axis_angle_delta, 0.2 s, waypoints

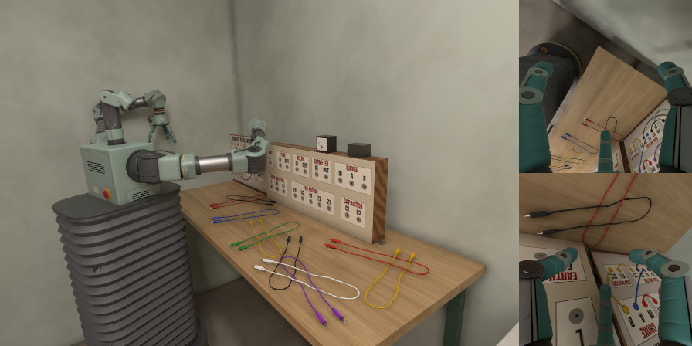R 600 -219 1004, 28 35 -89, 40 80 44, 70, tips 0 -49 147, 38 22 147, -31 18 147. L 442 335 1151, 5 5 -100, 74 67 7, 142, tips 0 82 147, 71 -41 147, -71 -41 147. Base. Camera -491 -1162 1330, 74 63 -24, 63 -77 -6

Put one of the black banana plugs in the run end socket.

right position: -0.7 -0.4 -1.6; rotation: -0.77 0.47 0.42 8.3; gripper: 4.9; thumb: 0.0 1.1 0.0; index: -1.1 -0.6 0.0; middle: 1.1 -0.6 0.0
left position: 0.1 0.2 -0.1; rotation: -0.24 0.80 -0.55 0.1
base: 0.0 0.0 0.0
